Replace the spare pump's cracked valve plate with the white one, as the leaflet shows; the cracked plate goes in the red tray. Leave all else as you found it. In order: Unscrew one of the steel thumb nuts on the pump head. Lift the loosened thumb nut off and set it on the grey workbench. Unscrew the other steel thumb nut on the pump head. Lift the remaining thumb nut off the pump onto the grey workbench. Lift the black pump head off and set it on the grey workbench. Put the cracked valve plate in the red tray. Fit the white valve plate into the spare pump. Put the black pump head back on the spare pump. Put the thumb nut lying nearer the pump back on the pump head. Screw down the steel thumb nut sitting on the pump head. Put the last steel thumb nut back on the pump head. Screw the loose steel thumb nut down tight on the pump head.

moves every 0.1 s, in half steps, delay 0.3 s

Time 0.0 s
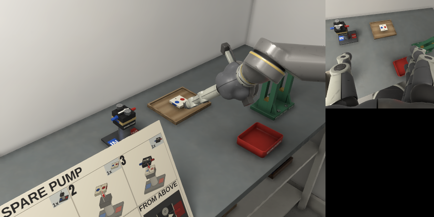C535 R542640465478573564591492540152t500408676i530590678m500590678r470590678e650587388

hold
R500498500
R500492500e500492500
R500484500e500484500
R500478500e500476500
R500472500e500470500
R500466500e500464500
R500460500e500460500
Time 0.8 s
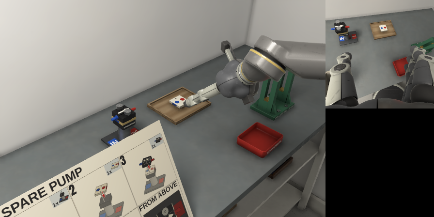C535 R542637465478573564591492540152t500408676i530590678m500590678r470590678e650584388

R500452500e500458500
R500446500e500458500
R500450500e500458500
R501458502e500458500
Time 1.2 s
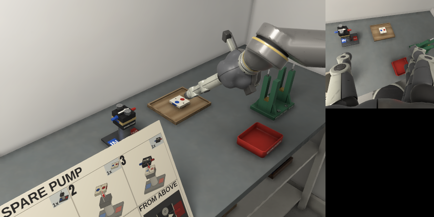C535 R541629465478573564591492540152t500408676i530590678m500590678r470590678e650576388

R501460502e500458500
R502458499e500458500
R502458499e500458500
R500458500e500458500
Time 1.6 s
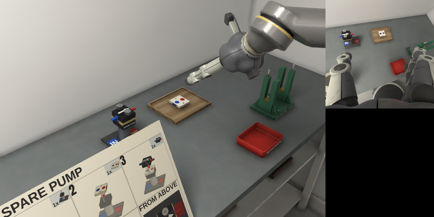C535 R541618465478573564591491540152t500408676i530590678m500590678r470590678e650566388

R500460500e500458500
R500460500e500460500
R500460500e500460500
R500462500e500460500
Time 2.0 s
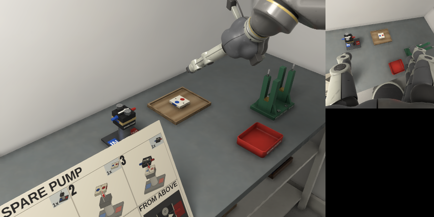C535 R542608465478573564591492540152t500408676i530590678m500590678r470590678e650557388

R500460500e500460500
R500458500e500460500
R500460500e500460500
R500462500e500460500
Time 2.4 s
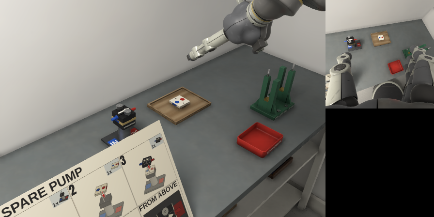C535 R542600464478573564591492540152t500408676i530590678m500590678r470590678e650548388

R500460500e500460500
R501458502e500460500
R501460502e500460500
R500460500e500460500
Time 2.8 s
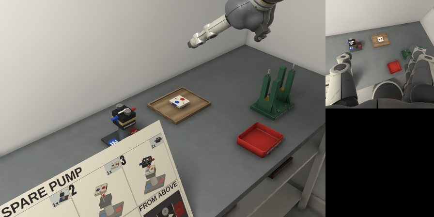C535 R541591464478573564591492540152t500408676i530590678m500590678r470590678e650539388

R500462500e500460500
R500460500e500460500
R500460500e500460500
R502460499e500460500
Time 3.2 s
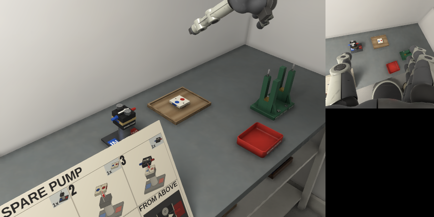C535 R541582465478573564591492540152t500408676i530590678m500590678r470590678e650530388

R502462499e500460500
R500458500e500460500
R500460500e500460500
R500460500e500460500
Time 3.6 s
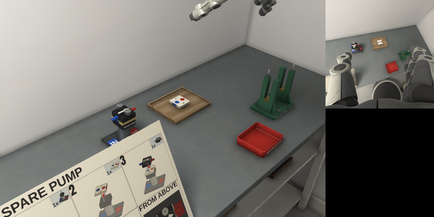C535 R542573464478573564591492540152t500408676i530590678m500590678r470590678e650521388

R500460500e500460500
R501460502e500460500
R501462502e500460500
R500464500e500460500
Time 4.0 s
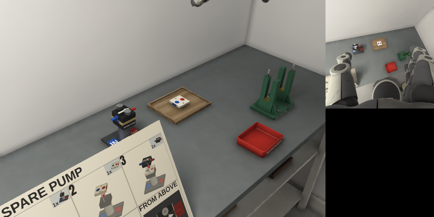C535 R541564464478573564591492540152t500408676i530590678m500590678r470590678e650512388

R500468500e500460500
R500476500e500466500
R500484500e500478500
R500490500e500492500
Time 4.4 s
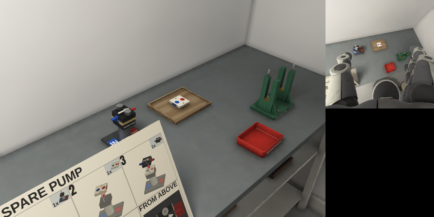C535 R542556465478573564591492540152t500408676i530590678m500590678r470590678e650503388

R500496500
hold
hold
hold
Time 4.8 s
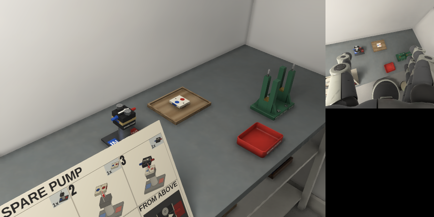C535 R541553465478573564591492540152t500408676i530590678m500590678r470590678e650500388

B500500505
B500500514
B500500526
B500500536
R498498497 B500500545
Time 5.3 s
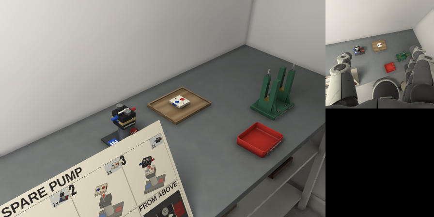C535 R540553462477573564590492542152t500408676i530590678m500590678r470590678e650500388

B500500554
B500500561
B500500567
B500500572
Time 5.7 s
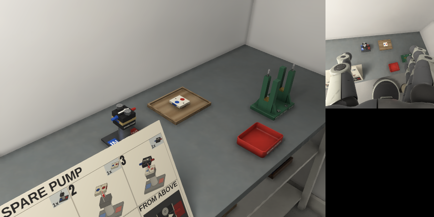C535 R529553445469573560584492554152t500408676i530590678m500590678r470590678e648500386

R502500499 B500500576
R501500497 B500500577
B500500577
B500500575
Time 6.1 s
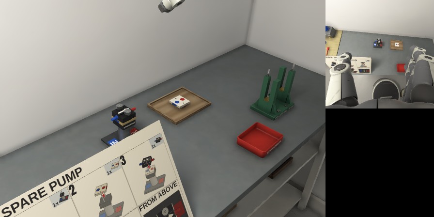C535 R516553414456573552570491571152t500408676i530590678m500590678r470590678e645500383

B500500572
B500500568
B500500562
B500500555
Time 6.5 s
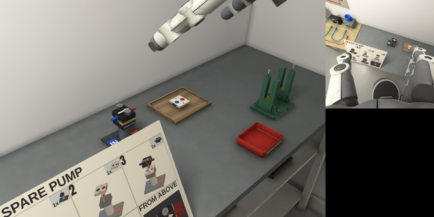C535 R511553379445573541552491585152t500408676i530590678m500590678r470590678e643500379

R500500502 B500500546
R500500504 B500500537
B500500527
B500500516
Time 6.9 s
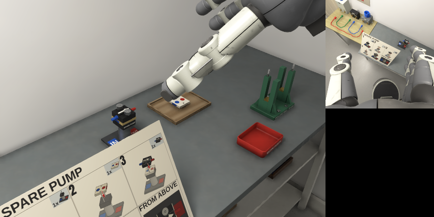C535 R512553352439573531536491593152t500408676i530590678m500590678r470590678e643500375

R499498504 B501500506
B510500501
B525500499
B539500499
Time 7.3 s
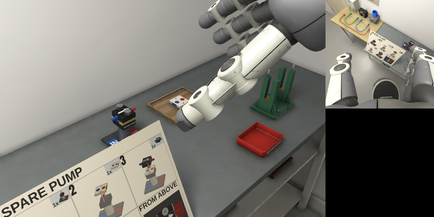C535 R513553344438573527531491595152t500408676i530590678m500590678r470590678e643500374

B549500499
B553500499
B551500499
B543500499
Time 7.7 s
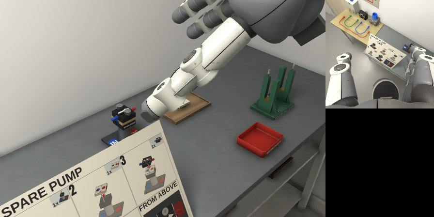C535 R498553349438573527531491595152t500408676i530590678m500590678r470590678e628500379

B531500500
B516500500
hold
hold
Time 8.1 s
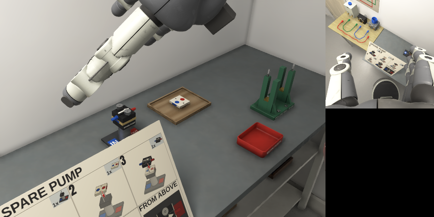C535 R479553356438574527531491595152t500408676i530590678m500590678r470590678e609500385

hold
hold
hold
hold
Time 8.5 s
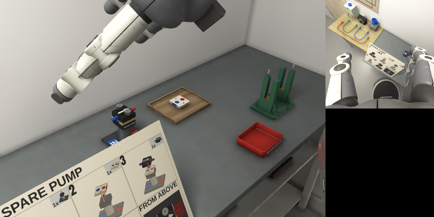C535 R479552355438573527531492595152t500408676i530590678m500590678r470590678e609500385

hold
E489502
E465507
E431514
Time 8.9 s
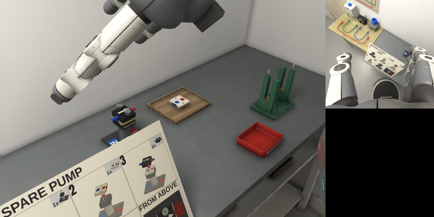C535 R479552356438573527531492595152t500408676i530590678m500590678r470590678e609500385

E399521
E375525
E364528
E367527
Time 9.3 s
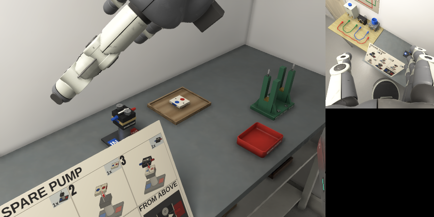C535 R479552356438573527531492595152t500408676i530590678m500590678r470590678e609500385

E384524
E413518
E449510
hold
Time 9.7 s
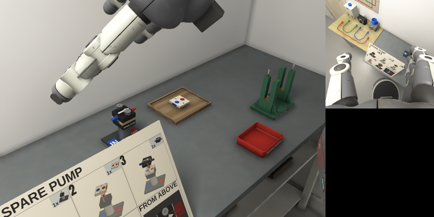C535 R479553356438573527531492595152t500408676i530590678m500590678r470590678e609500385

hold
hold
hold
hold
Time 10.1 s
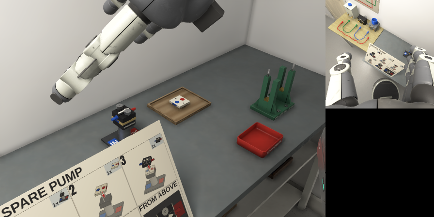C535 R479553356438573527531492595152t500408676i530590678m500590678r470590678e609500385

hold
Ri500501500
Ri500507497r500507497
Ri500517491r500517491
Ri500524487r500523487
Ri500522487r500522486
Ri500517488r500516489
Ri500508493r500511492
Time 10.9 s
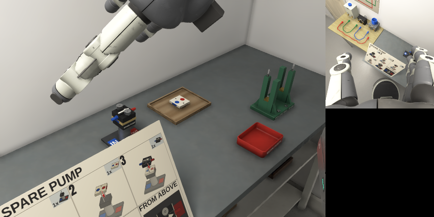C535 R479553356438573527531492595152t500408676i530601673m500590678r470600673e609500385

Ri500506495r500507495
Ri500504496r500505496
R500502503t500505500m500495500
R499510516t500512500m500488500
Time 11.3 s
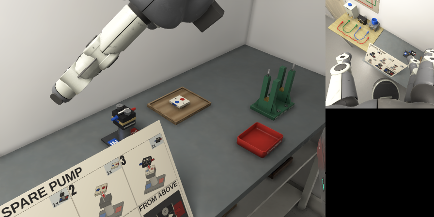C535 R479552356438573527531492595152t500407676i530621660m500590678r470621660e609500385

R500520533m500489500
R499538557500502497500t500510499m500490499
R499550575498502496500t500508499m500490499
R498556585498500496500t500507500m500489500
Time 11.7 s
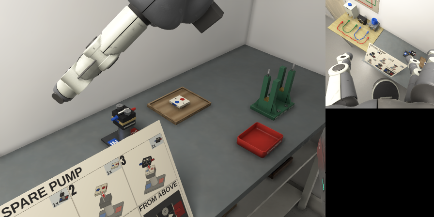C535 R479554358438573527531491595143t500415677i530624657m500581679r470624657e610500386

R499560592500502494500t500507500m500488500
R499562592500502494500t500507500m500488500
R498562588498502496500t500507500m500488500
R498560591500502497500t500508500m500488500
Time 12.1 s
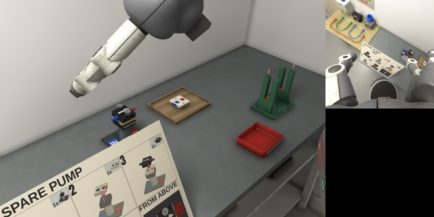C535 R479566375440575527532491594121t500425676i530624657m500569678r470625657e612500388

R499560592501502496500t500508500m500488500
R498560591500502494500t500509500m500488500
R498562591t500509500m500488500
R498562591500502497500t500510500m500488500
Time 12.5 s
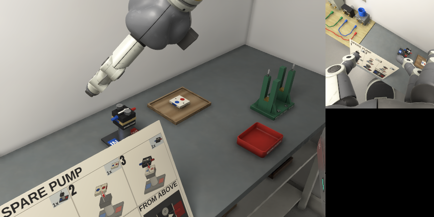C535 R478579395443577528533490594098t500433676i530624657m500554678r470625657e612500389

R501560591501502496500t500510500m500488500
R499560589500502494500t500510500m500488500
R498560591t500510500m500488500
R496560592500502497500t500511500m500489500
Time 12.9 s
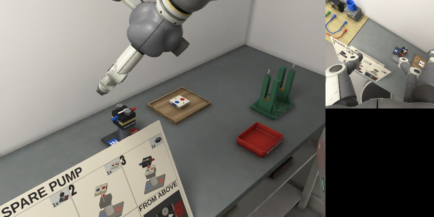C535 R478593415446579528534489594074t500443676i530624657m500540678r470625657e605501389

R499560592501502496500t500512500m500495500
R498560591501502496500t500512500m500496500
R498562591500502497500t500513499
R498562591500502497500t500513499
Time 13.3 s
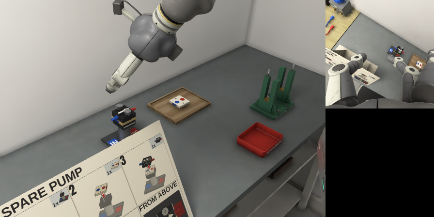C535 R477607435449581529534489593049t500454676i530625657m500526678r470625657e593503390

R499560592500502497500t500504499i500500501m500495499
R499560589498502496500t500512497i500495504m500480493r500495504
R499560589501502496500t500505500i500499500m500501500r500501500
R498558585501502496500r500501499
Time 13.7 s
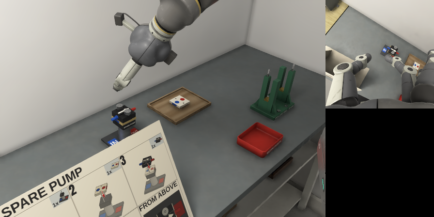C535 R477621456452583529535488593033t500468676i530625657m500524678r470625657e579507399

R497552577
R499538557i500508493
R501524534500502500500
R499508513i500505496
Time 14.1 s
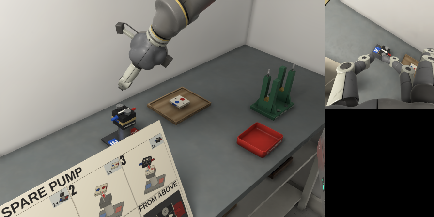C535 R476634475456585530536486592024t500473675i530619662m500521677r470624657e569514412

hold
R500500500
hold
R500500500499502499500
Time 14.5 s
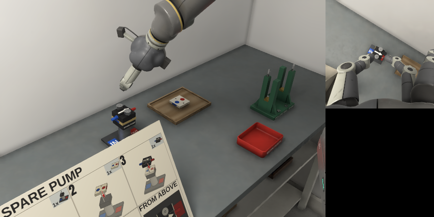C535 R476639482456585530537487592027t500473676i530625657m500524678r470624657e568517416

R500504500493510499500
R497510500484522499500
R496520502470542497500
R496528504462558494500
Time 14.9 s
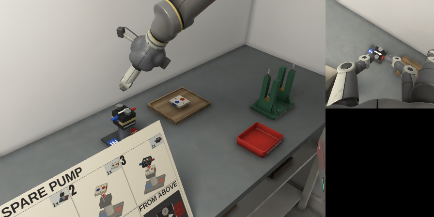C535 R476639482457585530538487592027t500473676i530624657m500524678r470624657e567517416

R493534505459570492500
R493534505459578489500
R493534505463580487500
R495534506468580484500
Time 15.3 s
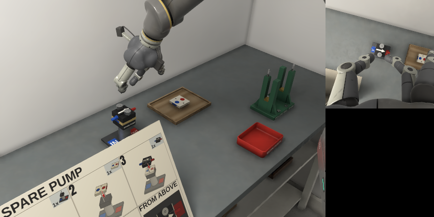C535 R476644483469593521568506573027t500473676i530625657m500524678r470624657e556524415

R496534504472578483500
R496530504478568482500
R497522503487548485500
R499514501493530490500
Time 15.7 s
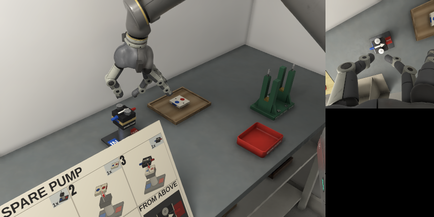C535 R475652483489599508598510516027t500473676i530625657m500524678r470624657e541538415

R500506500496514496500
hold
hold
hold
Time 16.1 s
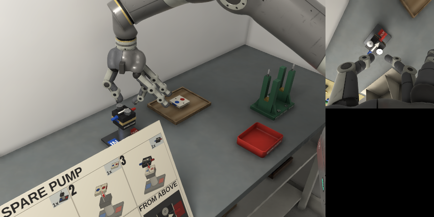C535 R474656484500600500598500482027t500473676i530625657m500524678r470624657e536547417

R500512500
R500524500
R501534501
R500536500e496512510
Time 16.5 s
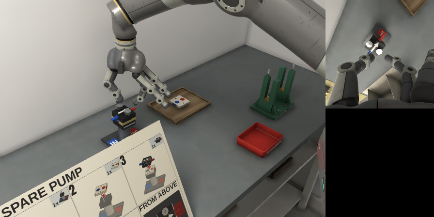C535 R475657484500600500598500482027t500473676i530625657m500524678r470624657e536548417

R500528500
R501514501
R500506500
hold
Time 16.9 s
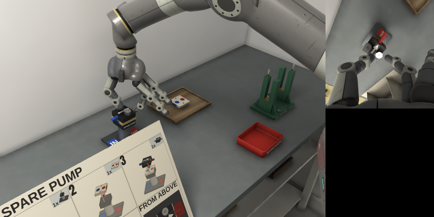C535 R475664484500600500598500482027t500473676i530625657m500524678r470624657e534550419

hold
hold
Rt500504500m500495500
hold
Rt500504500
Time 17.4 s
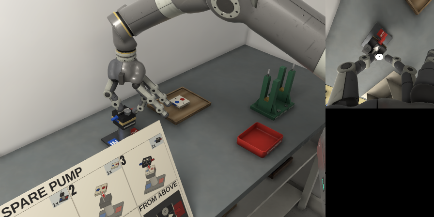C535 R475665484500600500598500482027t500473676i530625657m500524678r470624657e534551419

Rt500504500m500495500
Rt500504500m500495500
Rt500504500m500495500
Rt500501500m500498499
Rt500503498i500498502m500494497r500497503
R500500500500476500500t500504498i500494505m500493497r500493506
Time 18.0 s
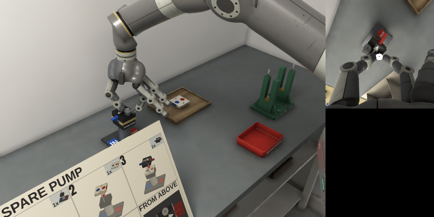C535 R475665484500600500598500482015t500479676i530625657m500517679r470624657e534551419

R500502500500430500500t500505498i500493506m500492497r500493506
R501502501500400500500i500493505m500493498r500492506
R500502503500394500500i500493505r500492506
R500502500500392500500i500493505r500492506
R500502500500392500500i500492505r500492505
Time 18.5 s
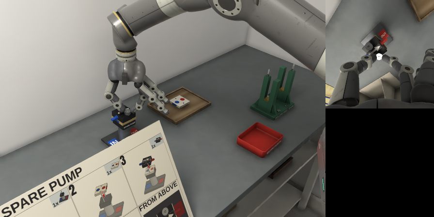C535 R475665484500600500598500517013t500480675i530619662m500516677r470618662e537549423

R500502500500392500500
R499502499500392500500i500495503
R499502499500392500500
R500502500500394500500
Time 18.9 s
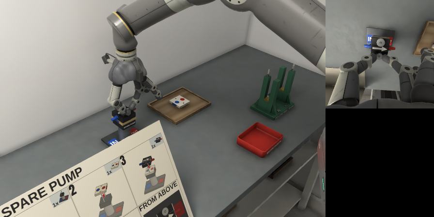C535 R475665484500600500554500584013t500480675i530610668m500516678r470609669e541548429

R499502499500394500500
R499502499499392499500
R499504499499392499500
R501504499500392500500r500499501e521504530
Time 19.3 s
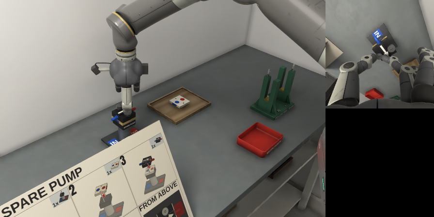C535 R474665484500600500473500596012t500480675i530607670m500516678r470607670e545547434

R501504499500392500500
R501504499500392500500
R501504499500394500500
R501504499501396499500t500502500
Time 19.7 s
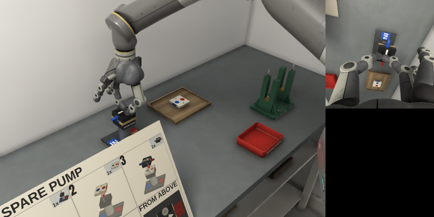C535 R474665484500600500410500545011t500481675i530607670m500515678r470607670e549548441

R501504499501398499500
R503504500500398497500
R503504500499398499500
R503506500500398500500
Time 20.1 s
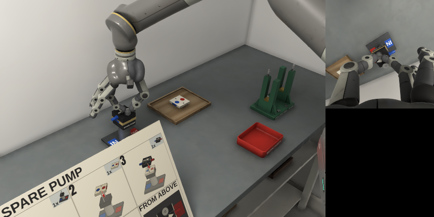C535 R474665484500600501406500465008t500482675i530607670m500514677r470606671e552549445

R503506500500398500500t500503500m500495499
R503506500501398499500
R501506501501408499500t500503499
R501506501499446499500
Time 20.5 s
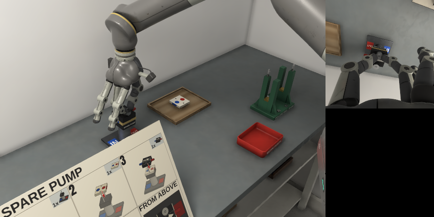C535 R474664483499600500459500409008t500482675i530607670m500513677r470606671e555550449

R501506501499484499500
hold
hold
R501504501m500495498
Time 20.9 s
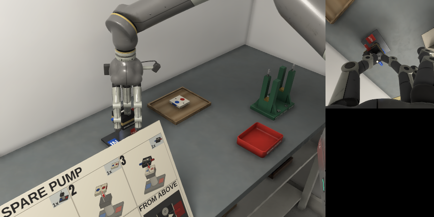C535 R474664483500600500512500401007t500483675i530607670m500513677r470606671e557551452

R501502501500508500500t500499500i500505497m500499499r500506496
R501500501500546500500t500495501i500513491m500505500r500514490e499498499
R501498501500586500500t500493501i500515489m500509501r500516489
R500496500500602500500t500493501i500513490m500509501r500513490
R499494499500604500500r500507494
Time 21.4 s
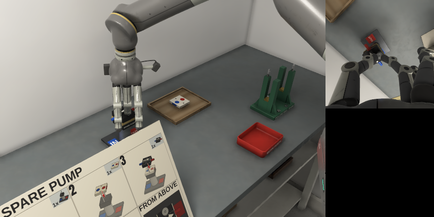C535 R474664483500600500506500400007t500483675i530609669m500513677r470609669e557551451

R500494500500602500500
R500498503500602500500
R499500501500602500500
R500500500500602500500
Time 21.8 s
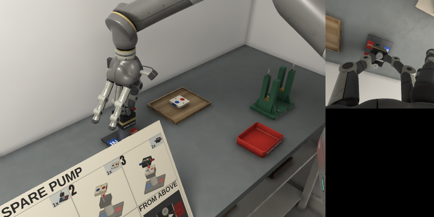C535 R474663483500600500434500425023t500476676i530624658m500522678r470624658e554548447

R500498500500604500500
R501498501500606500500
R500500500500606500500
R500502500500606500500e488498483
